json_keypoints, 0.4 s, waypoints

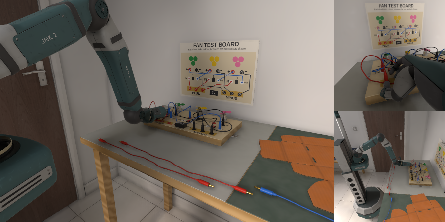R 723 -78 36, 69 37 -62, 61 -76 22, 13, tips 17 27 107, 17 67 108, 6 44 71. Base. Camera -124 -415 364, 90 30 -31, 31 -95 -3
{"arm": {"points": [640.7, -122.3, 110.7, 712.8, -64.9, 32.1, 733.2, -90.1, 39.4], "thumb": [16.7, 26.9, 107.0], "index": [17.5, 66.5, 107.7], "middle": [6.3, 43.7, 71.1]}, "base": [0.0, 0.0, 0.000]}

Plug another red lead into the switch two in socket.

{"arm": {"points": [581.8, -119.6, 212.5, 643.9, -68.4, 122.2, 664.3, -90.9, 128.9], "thumb": [17.7, 28.9, 106.8], "index": [17.8, 65.3, 108.1], "middle": [6.0, 43.9, 74.2]}, "base": [0.1, 0.0, 0.000]}
